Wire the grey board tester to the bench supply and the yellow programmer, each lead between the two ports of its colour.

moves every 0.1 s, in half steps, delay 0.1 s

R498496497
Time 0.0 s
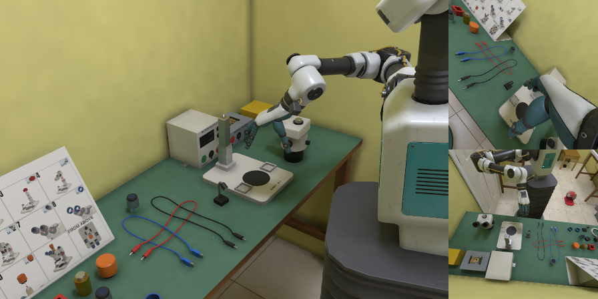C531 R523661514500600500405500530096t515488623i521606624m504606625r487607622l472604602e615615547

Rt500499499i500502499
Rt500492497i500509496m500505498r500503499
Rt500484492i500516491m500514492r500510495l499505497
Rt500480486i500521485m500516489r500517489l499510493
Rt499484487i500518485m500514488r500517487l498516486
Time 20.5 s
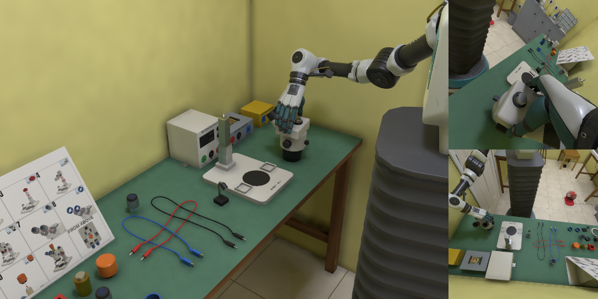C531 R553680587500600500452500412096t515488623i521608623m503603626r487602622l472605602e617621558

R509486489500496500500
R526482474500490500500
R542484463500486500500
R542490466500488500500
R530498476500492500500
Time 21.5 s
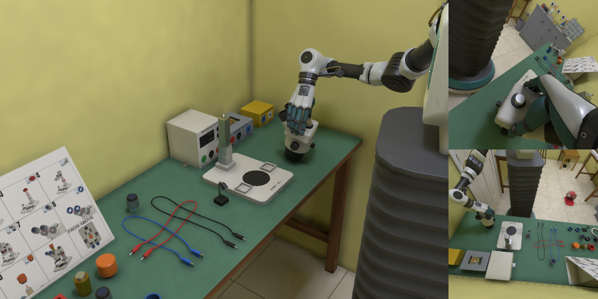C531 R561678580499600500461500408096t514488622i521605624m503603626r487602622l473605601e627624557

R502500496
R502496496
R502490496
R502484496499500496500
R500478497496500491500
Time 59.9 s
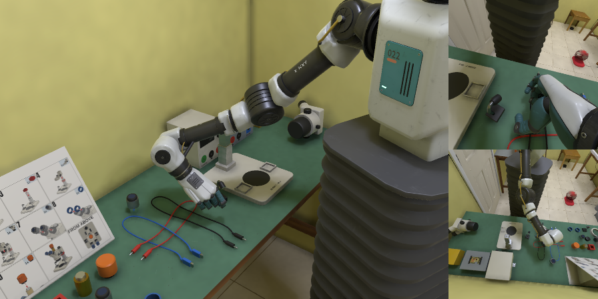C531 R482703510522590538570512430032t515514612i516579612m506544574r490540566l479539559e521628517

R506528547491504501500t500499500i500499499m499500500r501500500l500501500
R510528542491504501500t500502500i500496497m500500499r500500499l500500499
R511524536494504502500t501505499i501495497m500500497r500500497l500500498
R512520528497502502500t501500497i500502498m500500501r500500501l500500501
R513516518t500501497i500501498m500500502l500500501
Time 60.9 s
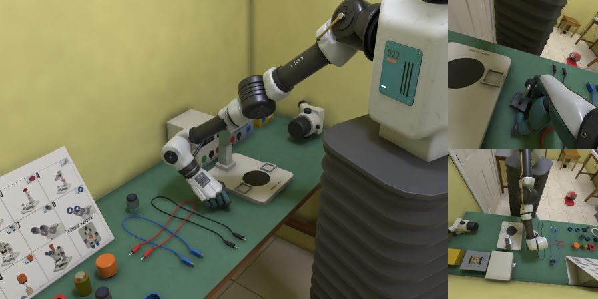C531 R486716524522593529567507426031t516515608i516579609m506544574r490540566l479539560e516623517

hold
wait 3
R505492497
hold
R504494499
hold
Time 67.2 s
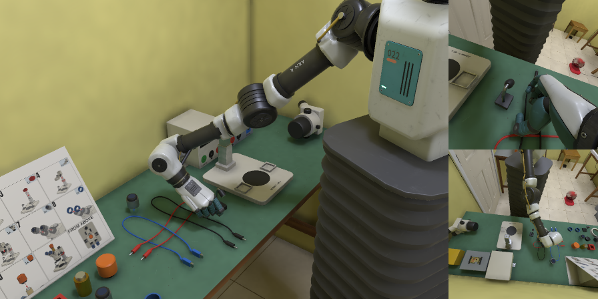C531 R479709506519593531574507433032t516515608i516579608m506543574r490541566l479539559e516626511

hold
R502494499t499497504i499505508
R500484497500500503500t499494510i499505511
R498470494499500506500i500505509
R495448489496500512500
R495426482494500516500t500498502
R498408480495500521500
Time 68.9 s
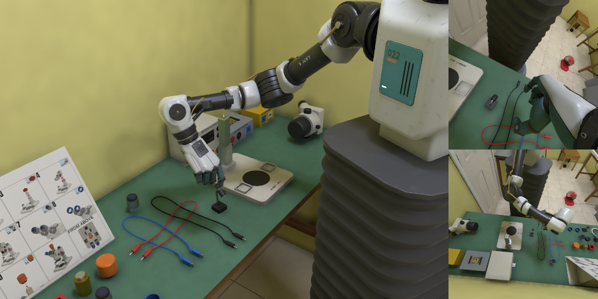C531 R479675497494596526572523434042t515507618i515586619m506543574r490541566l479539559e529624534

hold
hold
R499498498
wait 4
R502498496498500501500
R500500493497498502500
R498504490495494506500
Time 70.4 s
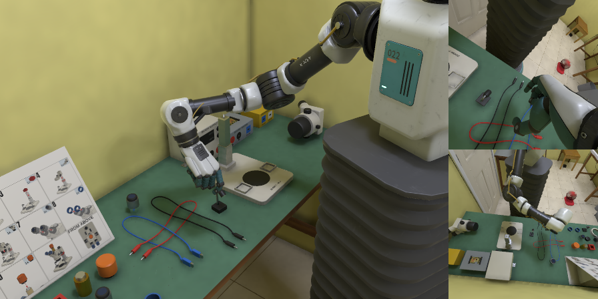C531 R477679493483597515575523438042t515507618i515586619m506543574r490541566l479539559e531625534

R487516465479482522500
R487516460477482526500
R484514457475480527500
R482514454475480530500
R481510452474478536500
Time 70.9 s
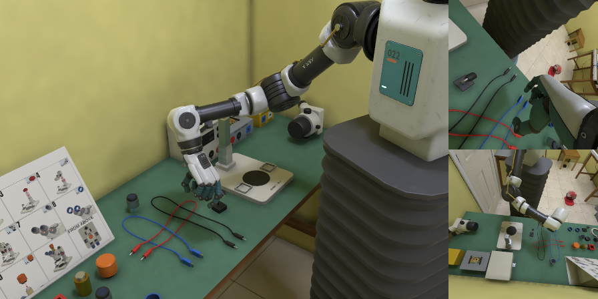C531 R473683484465594495579527445042t515507618i515586619m506543574r490541566l479539559e534627534

R483506451473478538500
R483502451476478542500
R481498452475480544500
R479492453476482549500
R477486457478484552500
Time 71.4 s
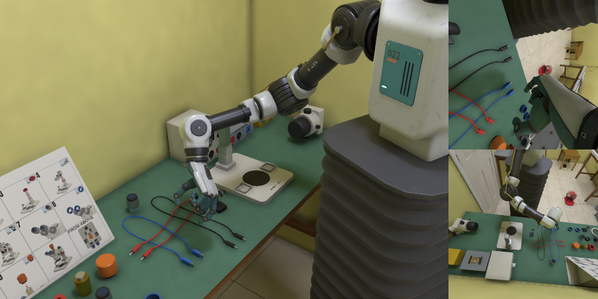C531 R466684469438570464576543452042t515507618i515586619m506543574r490541566l479539559e542631535

R478480462482486554500
R479474466485488555500
R480470475487492558500
R480466482491494560500
R483462493497500561500
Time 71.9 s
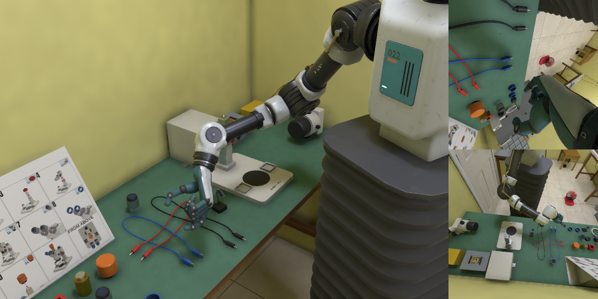C531 R460677461419529449554568451042t515507618i515586619m506543574r490541566l479539559e551633536

R485458503501504560500
R489458515507510561500
R491460526511514561500
R495460535516518557500
R499460544521524554500
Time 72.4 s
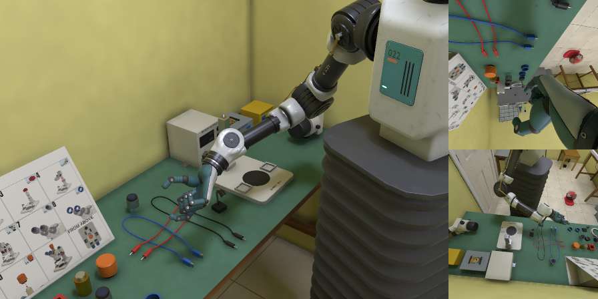C531 R456666464412486455510588453042t515507618i515586619m506543574r490541566l479539559e562634538

R504464554527528549500e547502504
R510466564532532546500e546498502
R517470569538536540500
R523472574540538533500
R529478580546542527500
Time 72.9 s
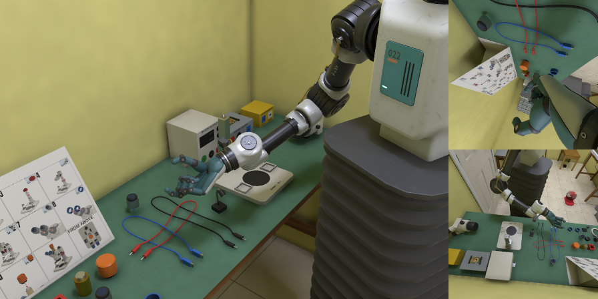C531 R458657481413461470465592481042t515507618i515586619m506543574r490541566l479539559e573634539

R537482584548542520500
R543488585549544514500
R547490587552544508500
R554494587553546502500
R557496585553546495500
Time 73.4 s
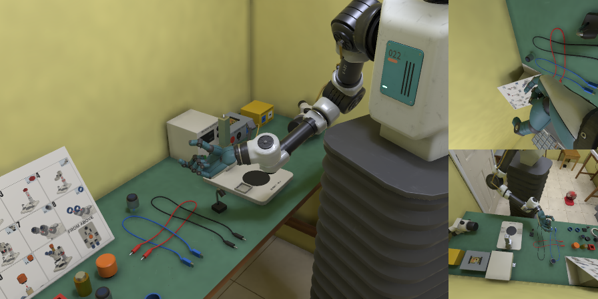C531 R468654504410459484456583535042t515507618i515586619m506543574r490541566l479539559e584631541

R563498583552546488500
R567498578549544483500
R570500575548542478500
R571498570546540475500
R573498566544540472500
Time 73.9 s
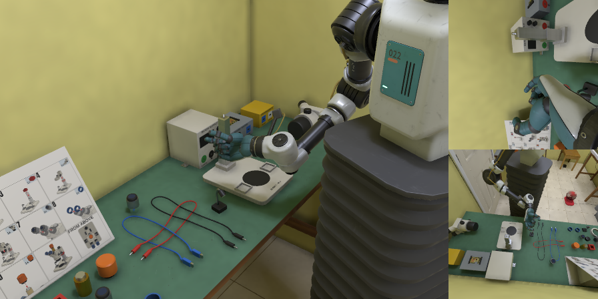C531 R485655526403475504487561579042t515507618i515586619m506543574r490541566l479539559e594627542

R573498559541538468500
R572498554539536468500
R572496550533534467500
R571496545530534466500
R566494539529532468500
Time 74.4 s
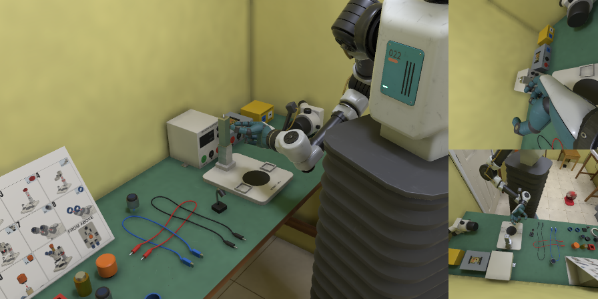C531 R504656542404497529527529592042t515507618i515586619m506543574r490541566l479539559e602624542

R563494534526528467500
R560494529523526469500
R556494524519524472500
R550492519516520474500
R543492516513518476500
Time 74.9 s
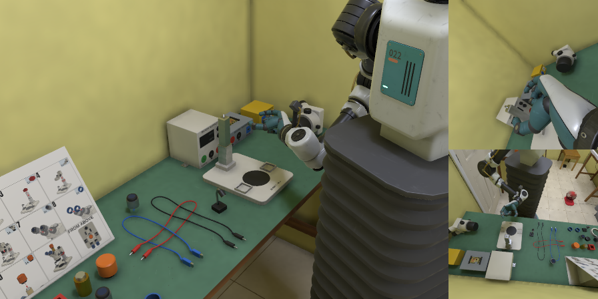C531 R520656552415514551551499586042t515507618i515586619m506543574r490541566l479539559e607621542

R536492514511516480500
R529492509508514484500
R523494506506510488500
R517496503506506491500
R510496500504504495500
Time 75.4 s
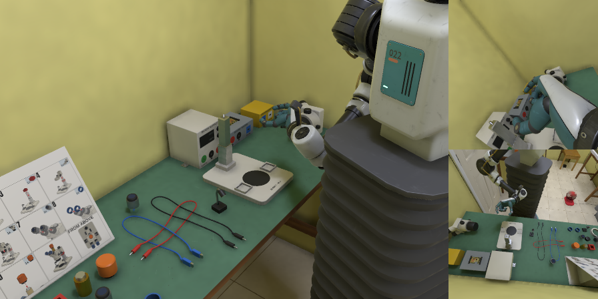C531 R528655556424522562560485579042t515507618i515586619m506543574r490541566l479539559e609619542

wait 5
R498496497
hold
R498498497
R498498497
hold
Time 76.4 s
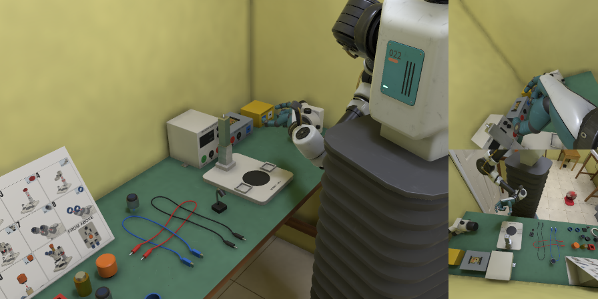C531 R529655556425522563560483578042t515507618i515586619m506543574r490541566l479539559e609619542

hold
R493506497
R486518500497500500500
R471540504494500502500
R456558507492500503500
R447572508491500501500
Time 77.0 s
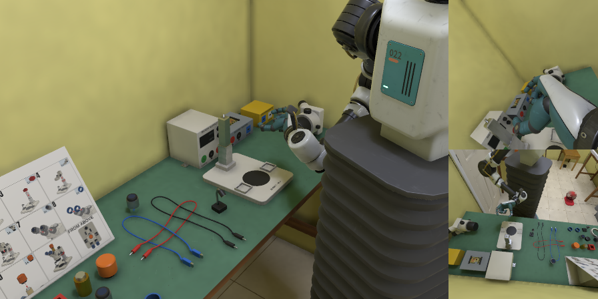C531 R524663557425523562561486578042t515507618i515586619m506543574r490541566l479539559e604624540

R441578510490498502500
R441580510487498502500
R441578510487500502500
R444574510486500500500
R448566510487500499500
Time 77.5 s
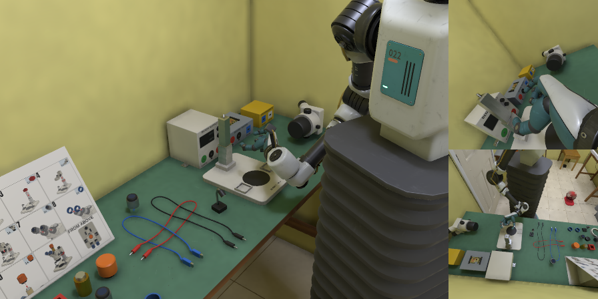C531 R509683560424528559560495580042t515507618i515586619m506543574r490541566l479539559e592635533

R462546505490500500500
R474530501493500500500
R490512500
R497502500
hold
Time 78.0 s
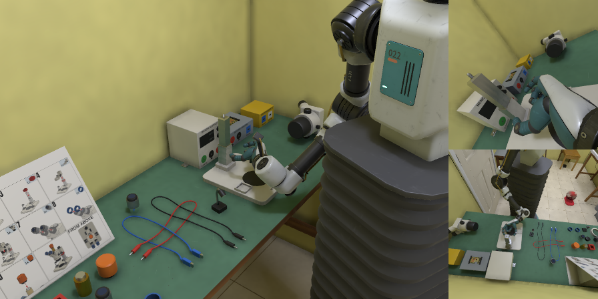C531 R503691561424531558561500580042t515507618i515586619m506543574r490541566l479539559e587638530

hold
R491498504t500502499i500499500
R479502512t500506500i500494500m500500499r500500499
R466508524t500502499i500499500m500501500r500499500
R457512533t500505500i500495499m500500499r500500499l500501499
R455512534t501509499i501491498m500500497r500500497l500500498
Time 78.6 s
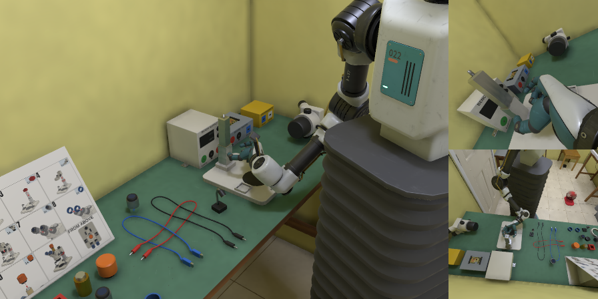C531 R500692564424531558560500580037t515511618i515583619m506544574r490540565l479539559e583639531

R464510528t501512499i501488498l501500497
R472506520m500500497r500500497l501501497
R482504513t500491500i499509500m500500503r500500503l500500502
R490500507t500496500i500506500m500500502r500500502l500500502
Rt500503499i500499498m500500498r500501499l500500499
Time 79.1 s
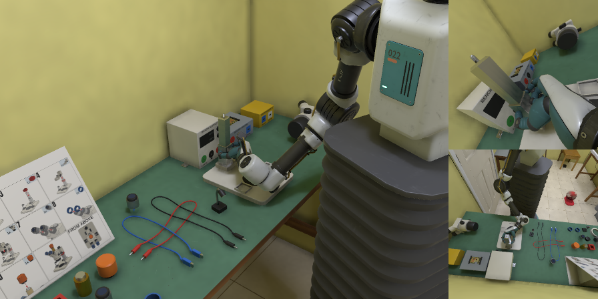C531 R491695570424531558560500580025t516518617i516574618m506543571r490540563l479540556e575639531

R496496501t500508499i501492498m500500497r500500497
Rt500505499i500495499m500500497r500500497
Rt502497492i500505492m500499504r500499503l500500504
Rt500489501i500507493m500500506r500500505
Ri500505494l500500503
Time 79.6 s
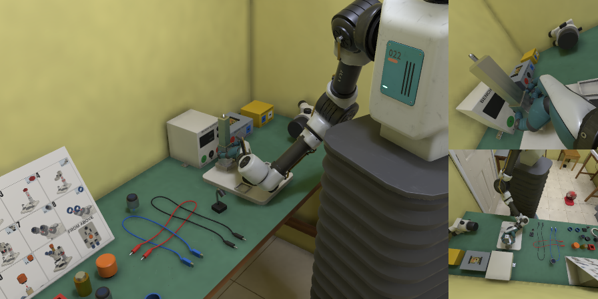C531 R491695571424531558561500580026t517517613i516575611m506543570r491540563l479539558e575639531

Ri500498498m500501503
Ri500496499
Ri501495500
Ri501495500
Ri501495500
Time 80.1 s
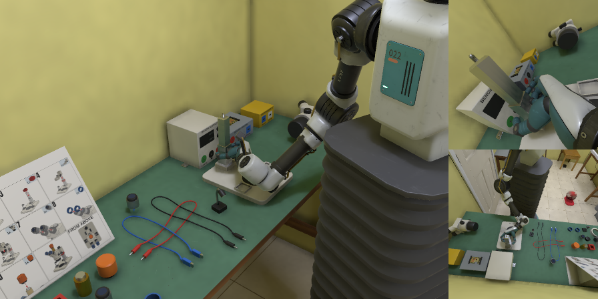C531 R491695571424531558561500579036t515508617i516574608m506543573r490540566l479539560e575639531

Ri500495500
Ri500495500
Ri501495500
Rt500503498i500499500
Rt500513497i501493497m500500499r500500498l500500499
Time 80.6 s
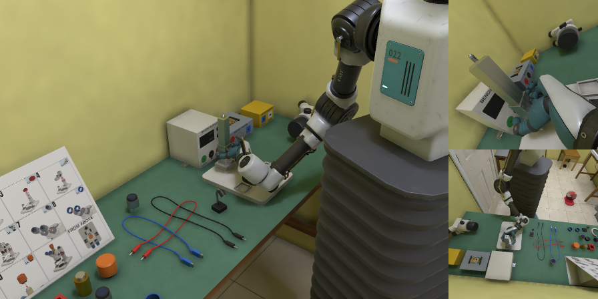C531 R491695571424531558561500580031t515509617i518566608m506543573r490541566l479539560e575639531

Rt502527493i503484491m500500497r500500497l500500497
Rt504537488i505477485m500500497l501500497
Rt504534488i505476484m500500497r499500497
Rt504532486i506474483m500500497r499500497l501501498
Rt504532485m500500497r500500497l500500498
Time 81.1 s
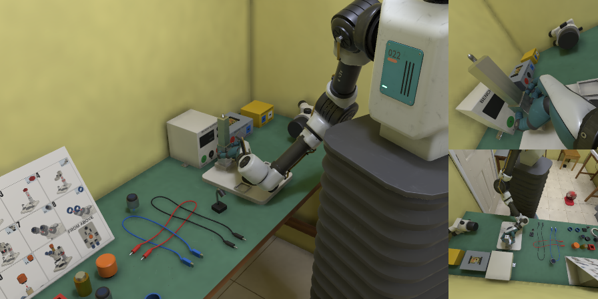C531 R491695571424531558560500580020t516519615i518565607m506543569r490540562l479540556e575639531

Rm500500497r500500497l500500498
Rm500500497l500500498
Rm500500497r500501497l500501498
hold
Rm500501498r500501498l500501498
